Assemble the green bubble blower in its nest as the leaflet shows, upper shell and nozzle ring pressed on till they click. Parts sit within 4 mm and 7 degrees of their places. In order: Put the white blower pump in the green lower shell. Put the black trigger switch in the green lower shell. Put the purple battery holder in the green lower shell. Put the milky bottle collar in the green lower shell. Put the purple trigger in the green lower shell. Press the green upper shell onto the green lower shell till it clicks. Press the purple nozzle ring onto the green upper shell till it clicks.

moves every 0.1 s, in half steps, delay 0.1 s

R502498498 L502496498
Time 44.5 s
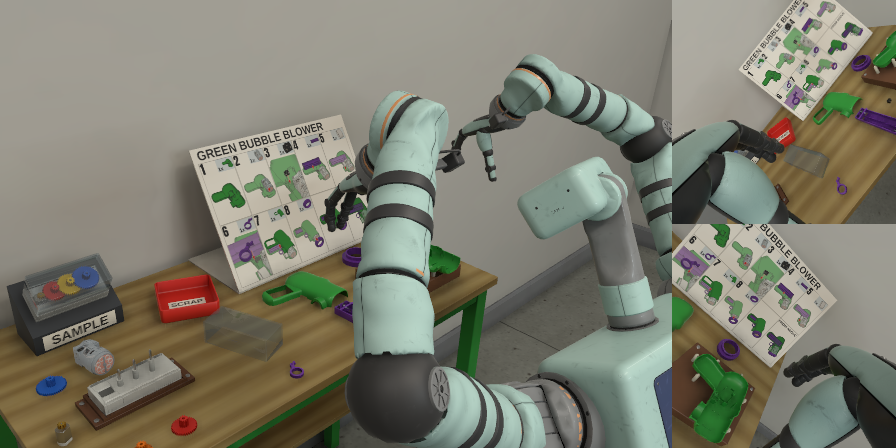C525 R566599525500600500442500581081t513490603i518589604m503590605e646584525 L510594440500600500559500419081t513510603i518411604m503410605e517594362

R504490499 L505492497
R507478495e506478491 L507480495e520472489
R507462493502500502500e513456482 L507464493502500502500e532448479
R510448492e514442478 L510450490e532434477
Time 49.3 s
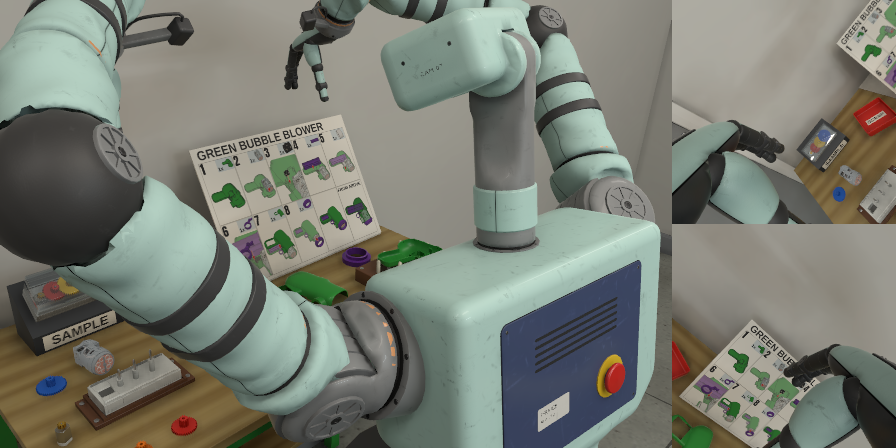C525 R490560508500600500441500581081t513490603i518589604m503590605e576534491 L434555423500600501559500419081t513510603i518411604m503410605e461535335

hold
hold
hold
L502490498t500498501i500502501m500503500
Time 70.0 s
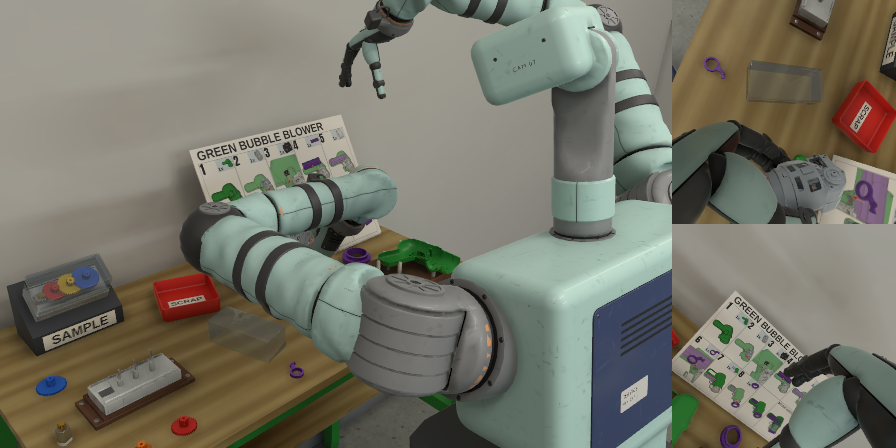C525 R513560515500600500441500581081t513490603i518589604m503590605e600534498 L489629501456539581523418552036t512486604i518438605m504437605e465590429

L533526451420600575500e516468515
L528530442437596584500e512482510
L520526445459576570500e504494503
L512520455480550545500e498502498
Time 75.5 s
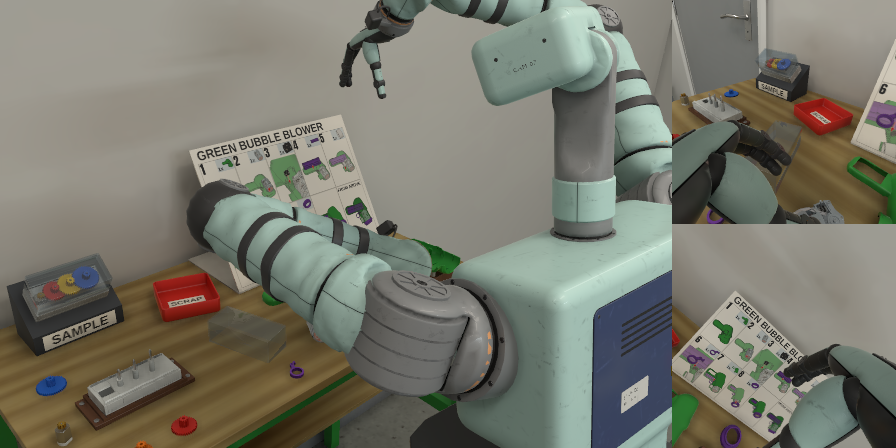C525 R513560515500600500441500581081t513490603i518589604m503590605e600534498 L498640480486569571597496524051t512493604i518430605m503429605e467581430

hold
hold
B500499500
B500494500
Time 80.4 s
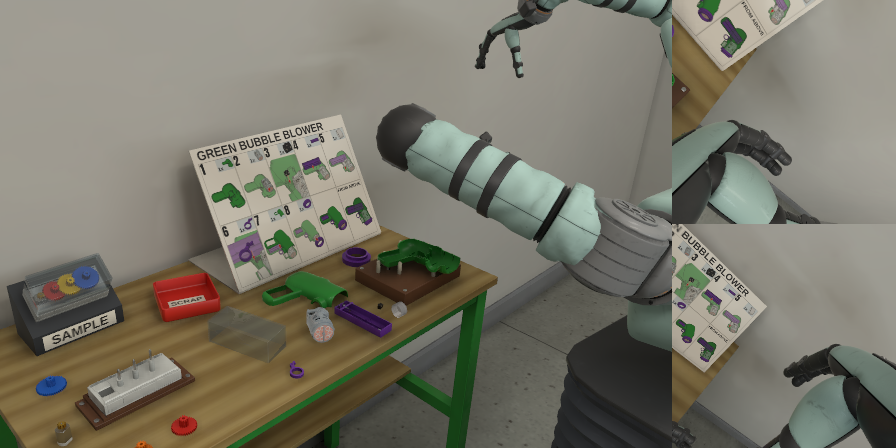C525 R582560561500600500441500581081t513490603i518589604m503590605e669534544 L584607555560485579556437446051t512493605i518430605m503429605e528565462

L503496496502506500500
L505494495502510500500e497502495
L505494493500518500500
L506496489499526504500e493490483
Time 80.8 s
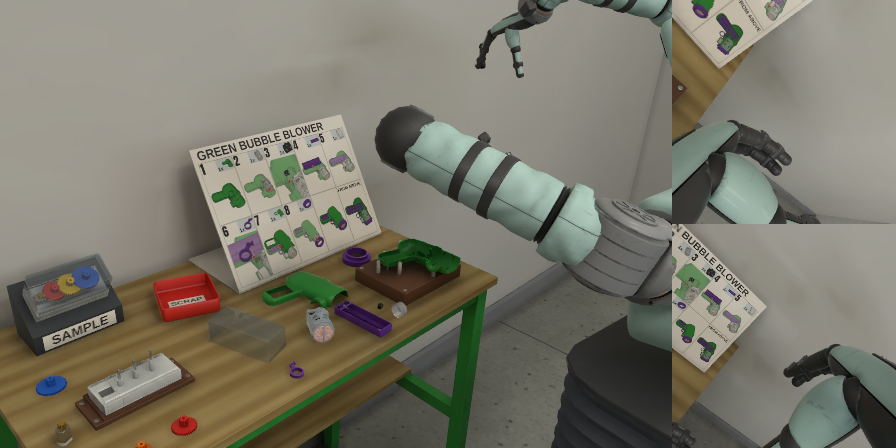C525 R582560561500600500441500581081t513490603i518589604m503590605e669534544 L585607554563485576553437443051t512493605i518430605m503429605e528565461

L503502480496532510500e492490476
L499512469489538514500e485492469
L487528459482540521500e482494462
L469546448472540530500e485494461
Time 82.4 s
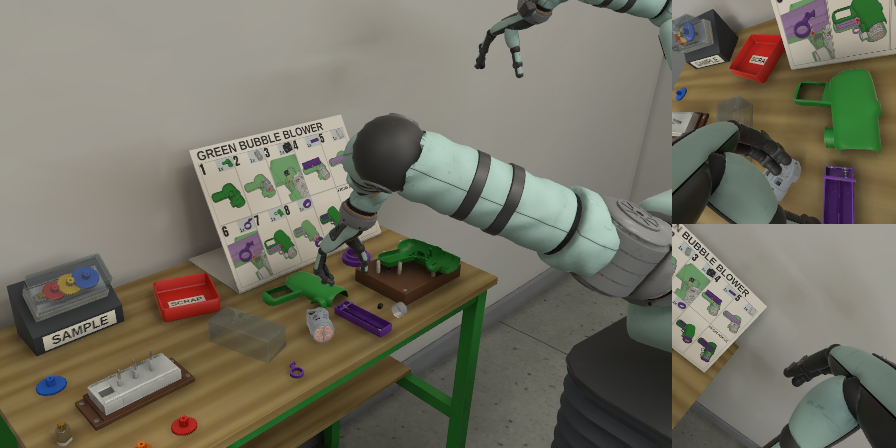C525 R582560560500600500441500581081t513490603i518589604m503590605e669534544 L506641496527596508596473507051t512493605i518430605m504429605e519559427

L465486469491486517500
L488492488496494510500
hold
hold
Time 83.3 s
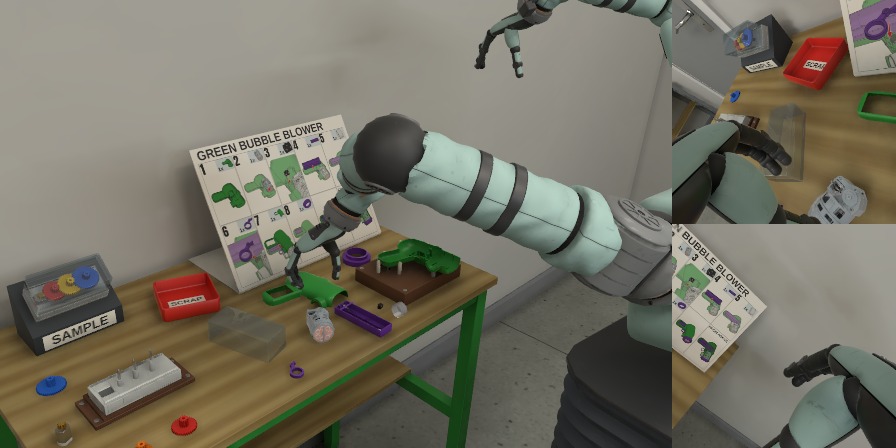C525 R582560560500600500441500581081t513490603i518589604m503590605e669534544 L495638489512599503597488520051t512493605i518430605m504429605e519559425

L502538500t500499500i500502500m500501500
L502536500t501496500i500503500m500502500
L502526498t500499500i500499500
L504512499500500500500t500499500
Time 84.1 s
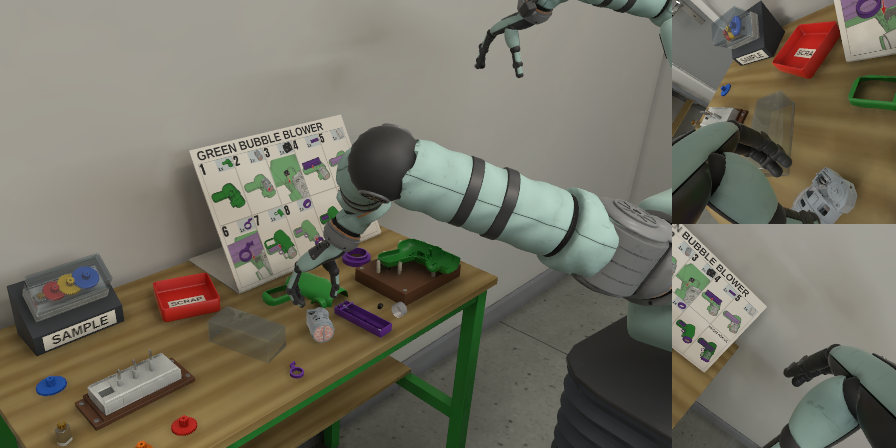C525 R582560560500600500441500581081t513490603i518589604m503590605e669534544 L496648489512599503597488520045t513489605i518432605m504431605e518563428

L501536520
L501540516
L501536504
L502528498
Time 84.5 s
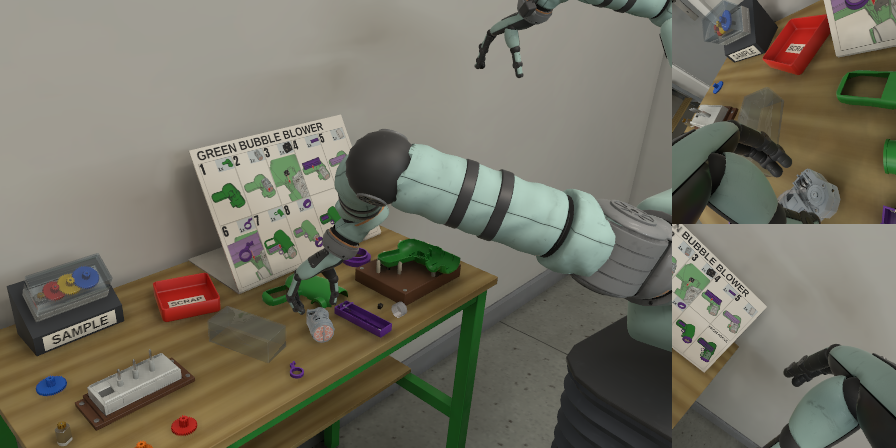C525 R582560561500600500441500581081t513490603i518589604m503590605e669534544 L495654492512599503597487521046t513490605i518432605m504431605e517566433

L504520499
L504510499
hold
hold
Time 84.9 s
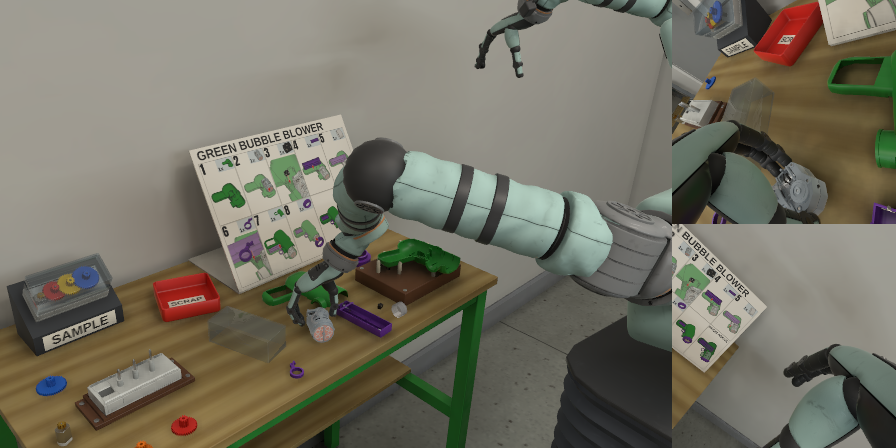C525 R582560560500600500441500581081t513490603i518589604m503590605e669534544 L495660492512599503597488521046t513490605i518432605m504431605e517569435

hold
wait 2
L502494500
hold
hold
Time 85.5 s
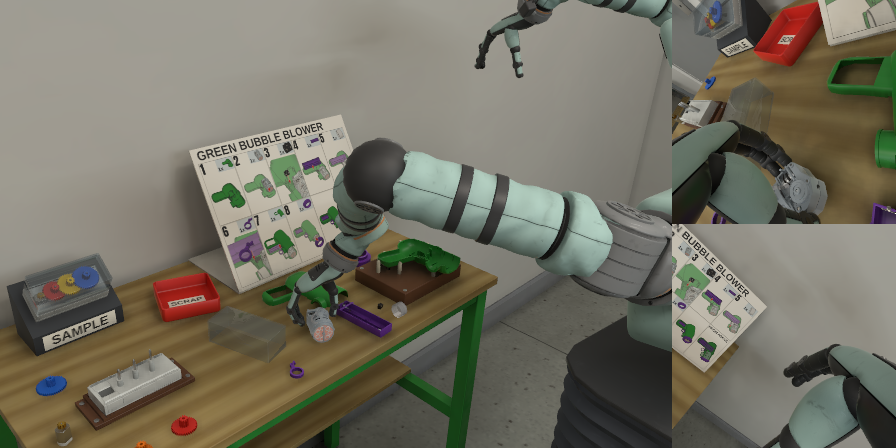C525 R582560560500600500441500581081t513490603i518589604m503590605e669534544 L495660492512599503597488520046t513490605i518432605m504431605e517569434

hold
Lt500495500i500505500m500505500
hold
Lt500495500i500505500m500505500
Lt500496500i500504500m500504500
Lt500501500i500499500m500505500
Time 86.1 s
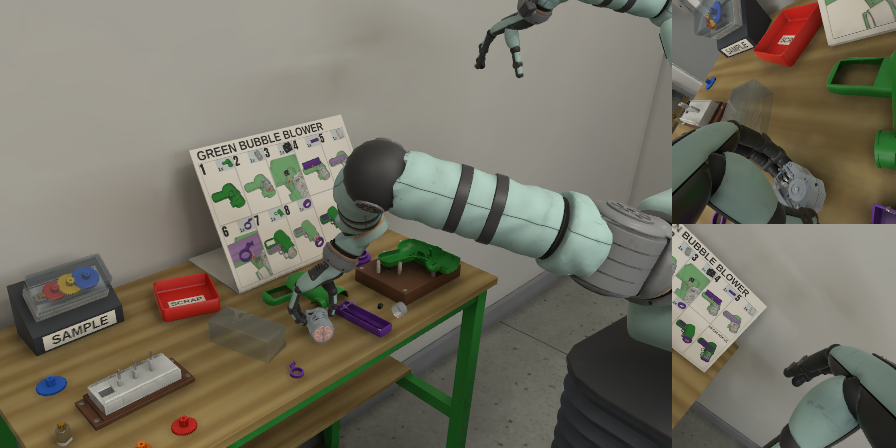C525 R582560560500600500441500581081t513490603i518589604m503590605e669534544 L495660492512599503597488520037t513486605i517436605m504436605e517569435

Lt500494499i500503500m500501500
Lt501482496i500510498m500504499
Lt502471492i500517496m500507498
Lt502471491i500518495m500509497
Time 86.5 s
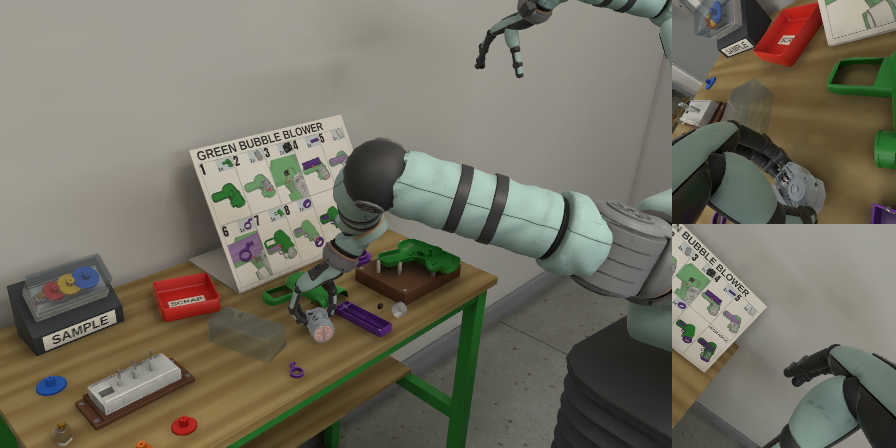C525 R582560560500600500441500581081t513490603i518589604m503590605e669534544 L495660492512599503597488520034t513484604i518437605m504437605e517569435

Lt503471491i499520495m500512497
hold
hold
hold
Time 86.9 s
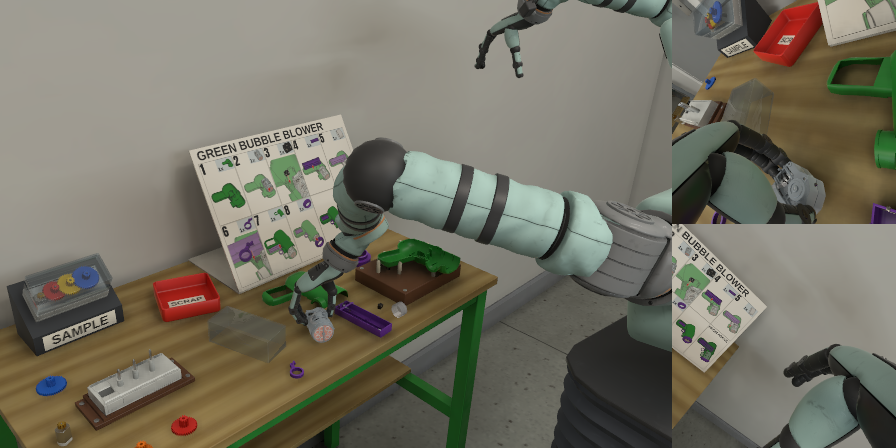C525 R582560560500600500441500581081t513490603i518589604m503590605e669534544 L495660492512599503597488520033t513484604i517438605m503438605e517569435

L502488498
L502478498
L502464498
L502448500
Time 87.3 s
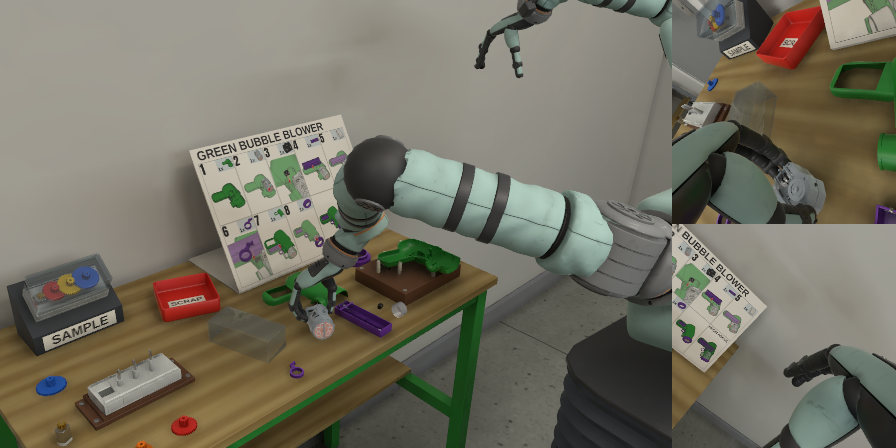C525 R582560561500600500441500581081t513490603i518589604m503590605e669534544 L495657492512599503597488520033t513484604i517438605m503438606e517568434

L504428501500498500500
L511414506
L536430525498492500500
L561456543498486500500
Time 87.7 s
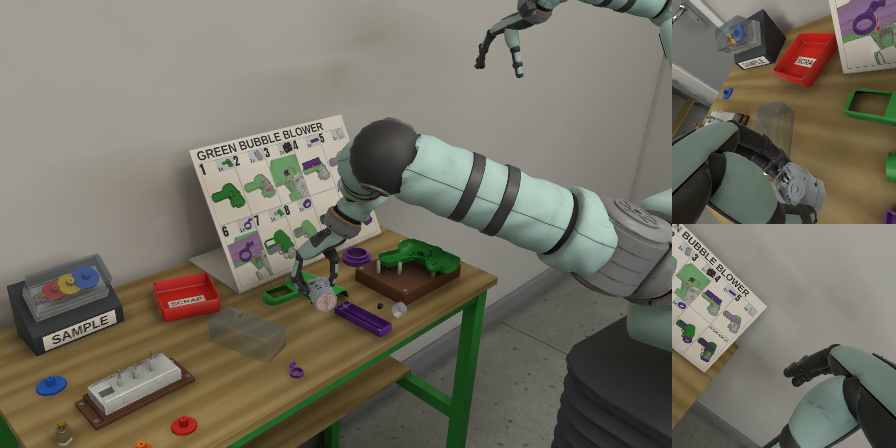C525 R582560560500600500441500581081t513490603i518589604m503590605e669534544 L497642493512599504597487522033t513484604i517438605m503438606e518561430

L575478558500484500500
L580492563500482500500
L583496561500482500500
L583496559500482500500
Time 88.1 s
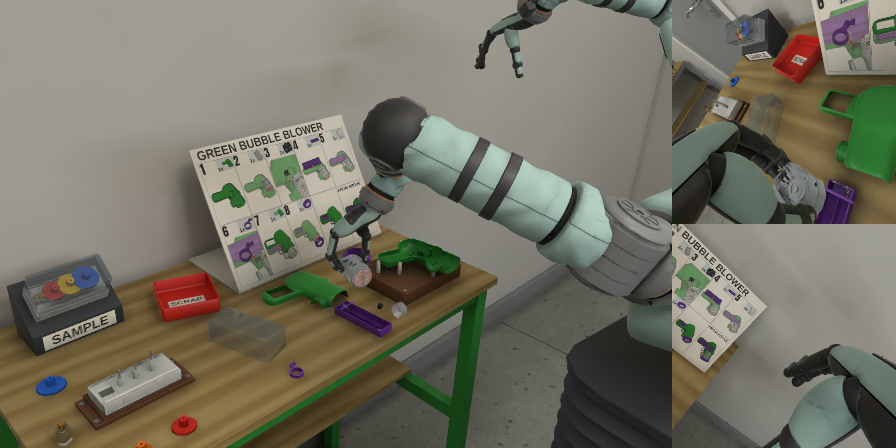C525 R582560561500600500441500581081t513490603i518589604m503590605e669534544 L513638506511599505593488534033t513484604i517438605m503438606e522558443

L581496559500482500500
L581496559500482500500
L581496559500482500500
L581496561500482500500
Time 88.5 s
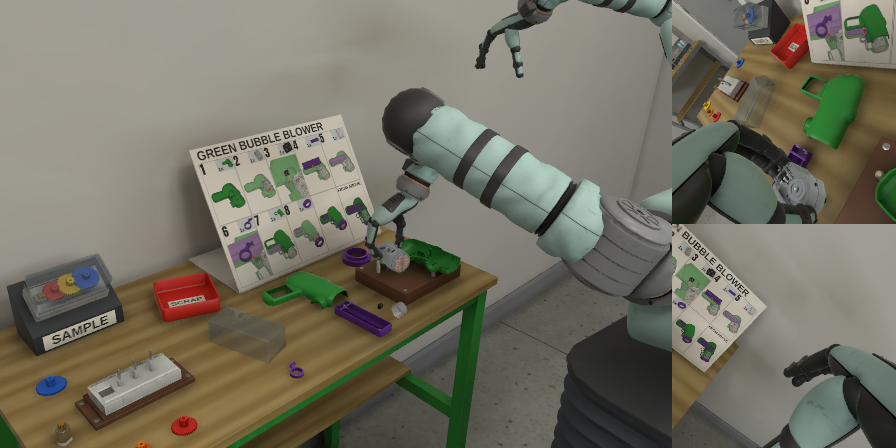C525 R582560561500600500441500581081t513490603i518589604m503590605e669534544 L530638520510599506587488547033t513484604i517438605m503438606e530559461

L581498561502482498500
L581498559502484498500t502470490m501510496
L576496554502484500500
L569498549502486500500
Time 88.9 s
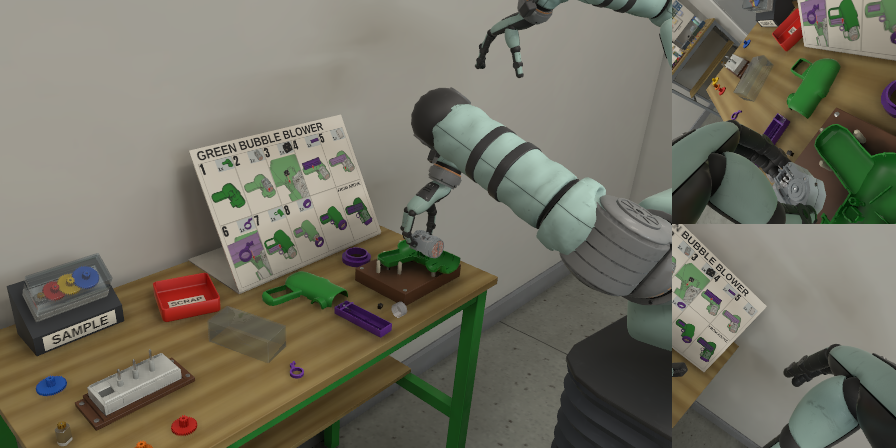C525 R582560561500600500441500581081t513490603i518589604m503590605e669534544 L548638533510599507580488558033t513484604i517438605m504438605e542562477

L549508533500490500500
L526516517500494500500
L509510506
hold
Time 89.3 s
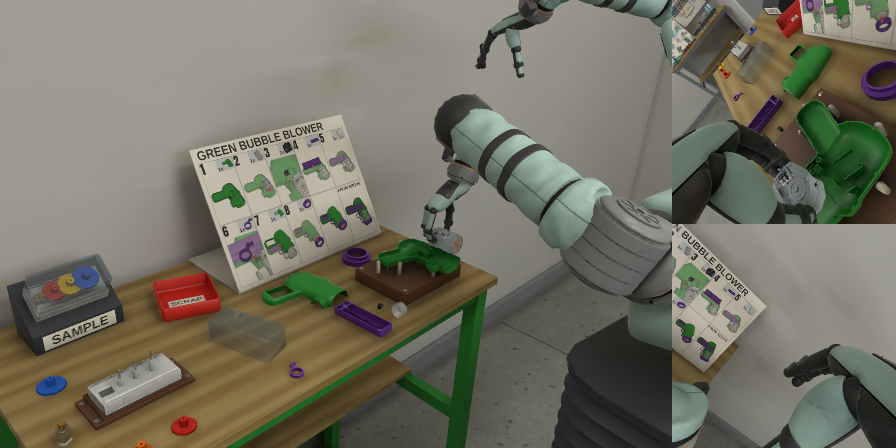C525 R583560561500600500441500581081t513490603i518589604m503590605e669534544 L557641540509599508576488564033t513483604i517438605m504438605e552567485

hold
L501496496
hold
hold
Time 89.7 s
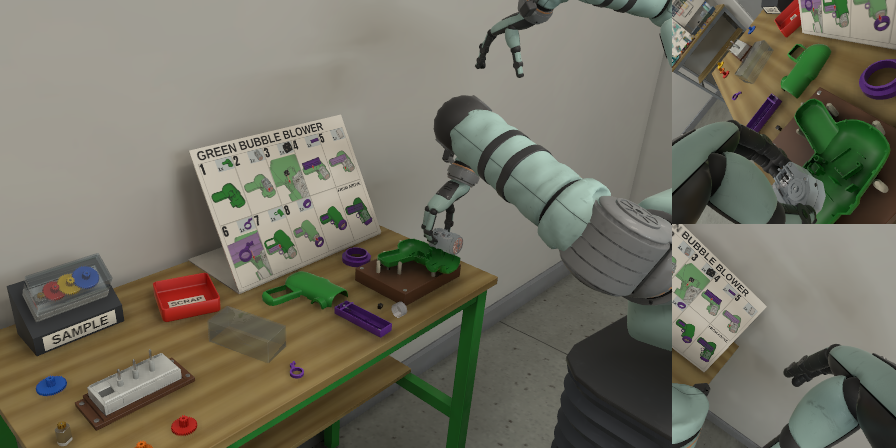C525 R582560561500600500441500581081t513490603i518589604m503590605e669534544 L557641540509599508576488564033t513483604i517438605m504438605e552567486

L498498498
L499498496
hold
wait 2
L498512498498500498500
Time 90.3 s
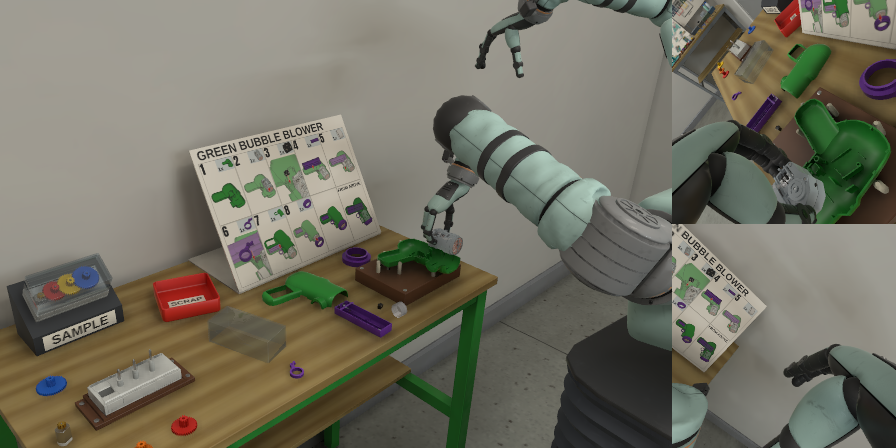C525 R582560561500600500441500581081t513490603i518589604m503590605e669534544 L557641540509599508576488564033t513483604i517438605m504438605e552567485

L498524498497500495500
L498526498497500495500
L501524496
L501518496
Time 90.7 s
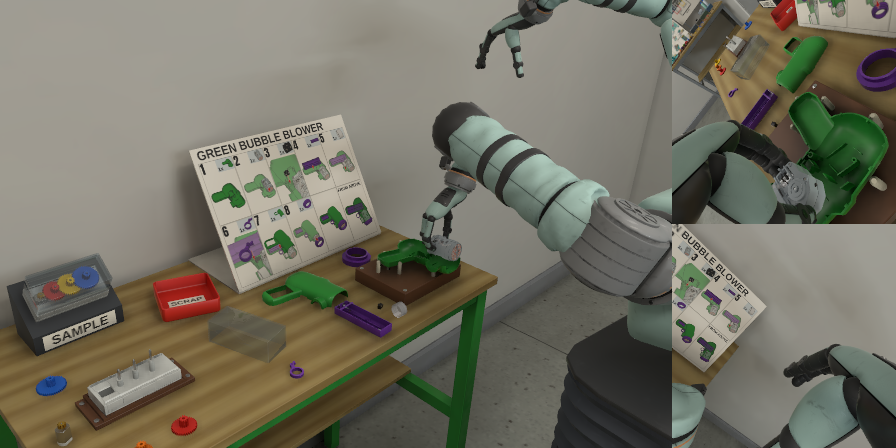C525 R582560561500600500441500581081t513490603i518589604m503590605e669534544 L556645540511599506576487564033t513483604i517438605m504438605e552570486

L501514496
L501510496
L498506498500498500500
L498502498
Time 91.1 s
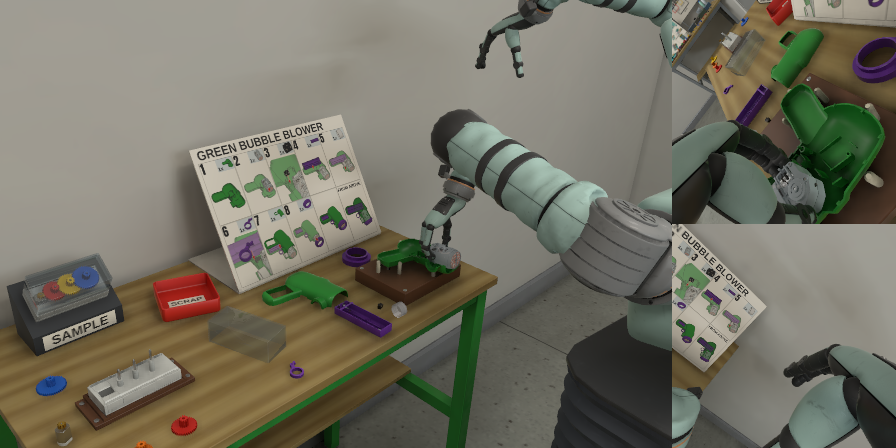C525 R582560561500600500441500581081t513490603i518589604m503590605e669534544 L557650540512599506576487564033t513483604i517438605m504438605e552573487

hold
hold
hold
L500498498t502477494i501515497m499508498
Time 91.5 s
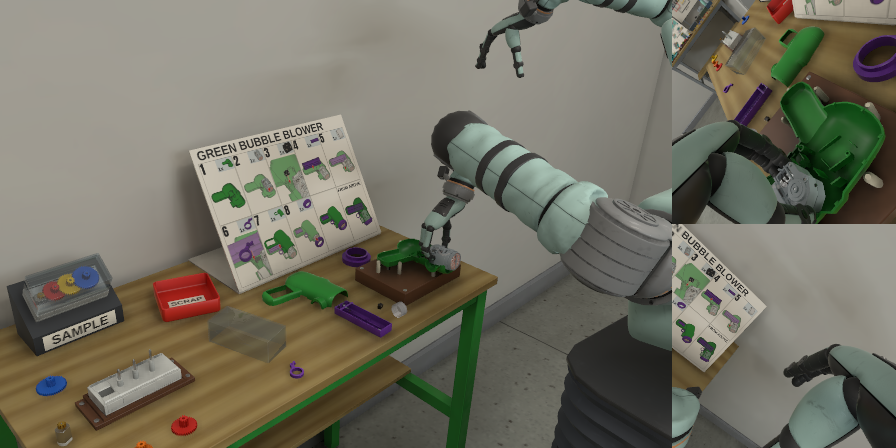C525 R582560561500600500441500581081t513490603i518589604m503590605e669534544 L556650540511599506575487565033t512483604i517438605m504438605e552574487

Lt501492499i500505499m500503499
Lt500501500i500499500m500499500
L500498500t500501500
Lt500501500i500498500m500498500
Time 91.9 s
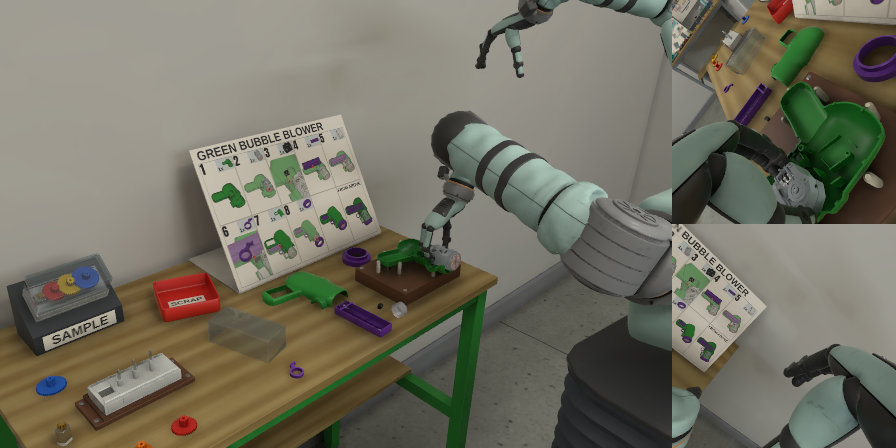C525 R582560561500600500441500581081t513490603i518589604m503590605e669534544 L556650540511599506575487565036t512486605i517437605m504437605e552574487

Lt500501500i500498500
hold
Li500498500m500498500
Lm501498500
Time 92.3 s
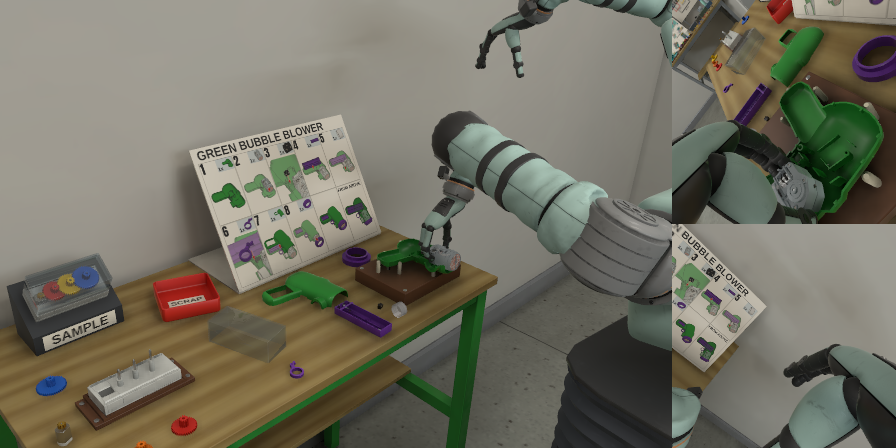C525 R582560561500600500441500581081t513490603i518589604m503590605e669534544 L557650540511599506575487565039t512487605i517435605m504435605e552574487

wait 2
L500486498
L500472498
L501454496m500501500
L501440496t500501500i500501500m499502500
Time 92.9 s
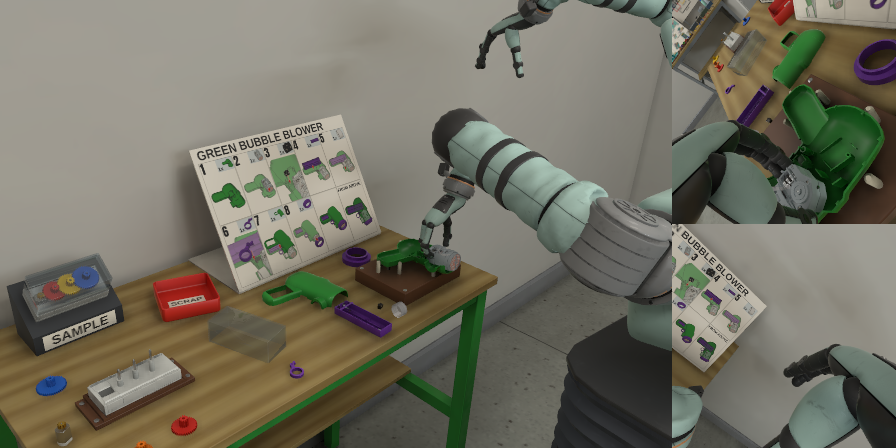C525 R582560561500600500441500581081t513490603i518589604m503590605e669534544 L556648540511599506575487565040t512487605i517434605m505434605e552572487

L501442496t501500500i501502500
L501456496
L500476498
Lt500499500
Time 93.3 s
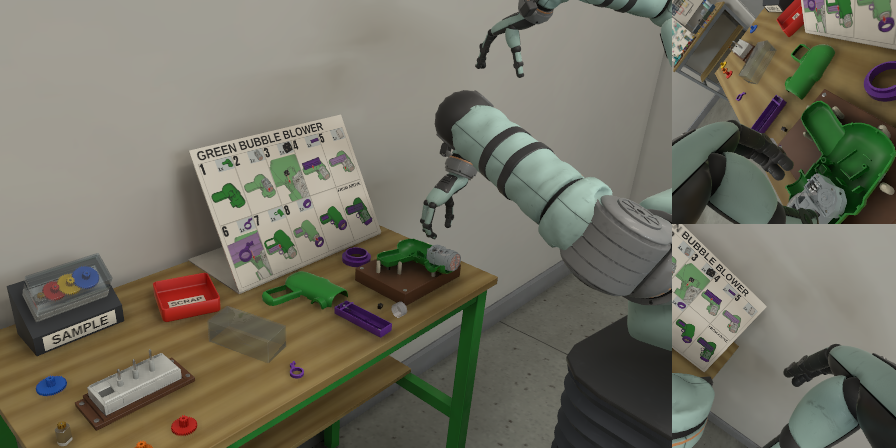C525 R582560561500600500441500581081t513490603i518589604m503590605e669534544 L556636540512599506575487565039t513487605i517436605m504436605e553564485

L500496498
hold
hold
Lt500502500i500496501m500503499
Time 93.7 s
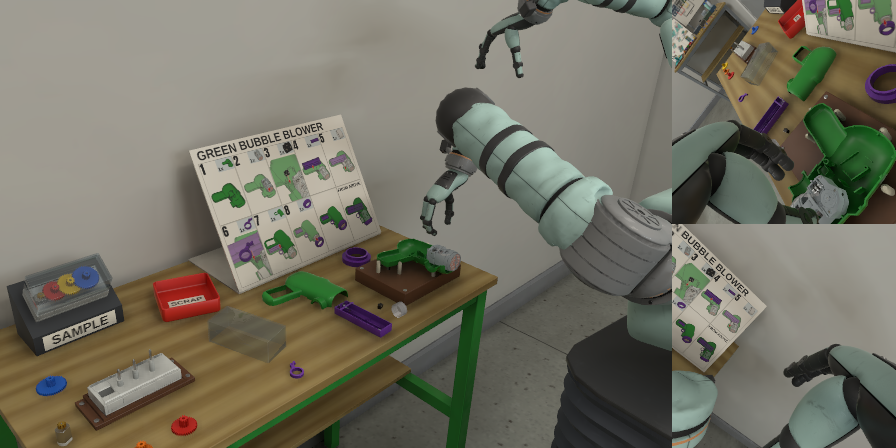C525 R582560561500600500441500581081t513490603i518589604m503590605e669534544 L556636540512599506575487565038t513486605i518436605m504436605e553564485

Lt500510501i498488501m500516489
Lt500518500i496481500m500523476
Lt500521499i496481498m501522465
Lt500516497i498487497m500511470
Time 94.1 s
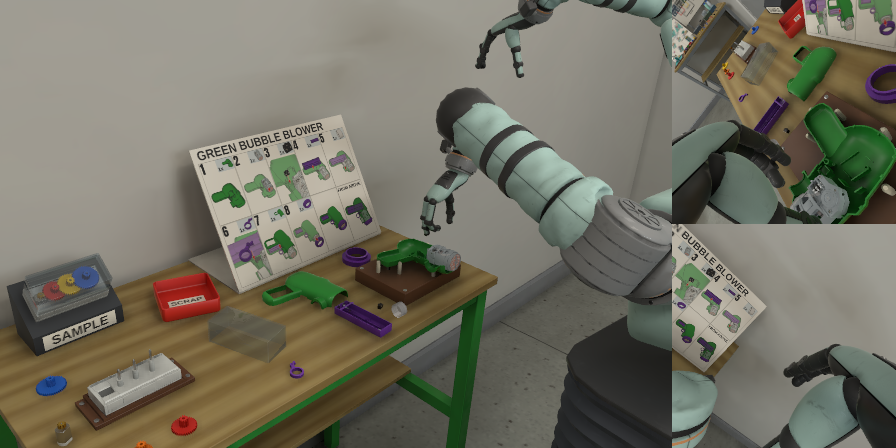C525 R582560561500600500441500581081t513490603i518589604m503590605e669534544 L556635540512599506575487565045t512495606i516424607m504452594e553564485

Lt500508498i498494498
Lm501501493
Lm501501497
L499498496502502500500t500496501i500503501
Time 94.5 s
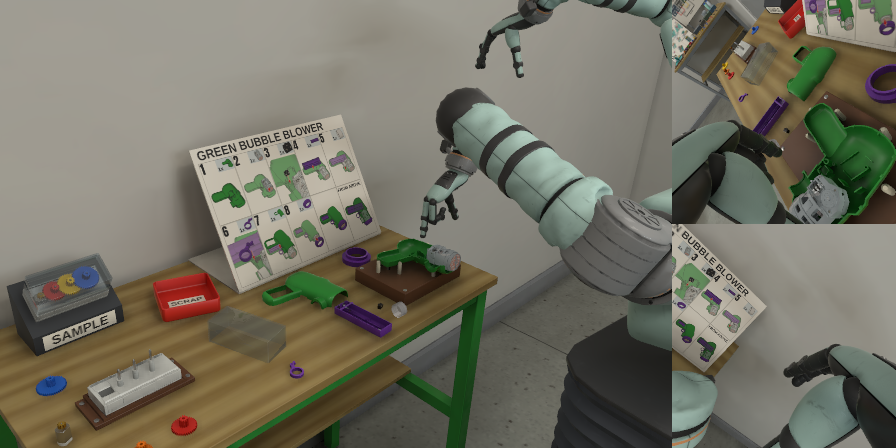C525 R582560561500600500441500581081t513490603i518589604m503590605e669534544 L556636540512599506575487565060t513510603i513412604m505463564e553564485

L485500481502518502500t500491501i500509501
L467500466501536504500t500486501i500512501
L453500453503550507500t500487500i500512500
L445500444503560507500t500489500i500511500
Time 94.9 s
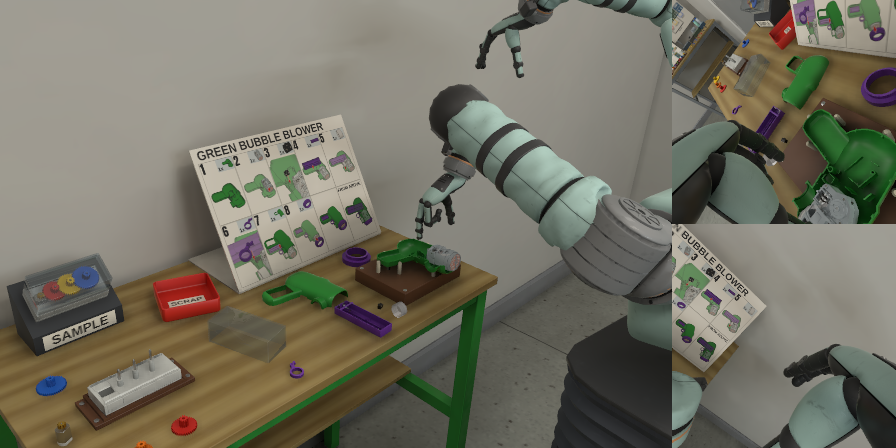C525 R582560561500600500441500581081t513490603i518589604m503590605e669534544 L553636537511599505584488553047t513501605i513421605m505464562e548561481

L443500441503564507500t500488500i500512500
L443500441503564507500t500486500i500512500
L443500441505564509500t500489500i500512500e439490410
L441502441505564509500t500491500i500505500
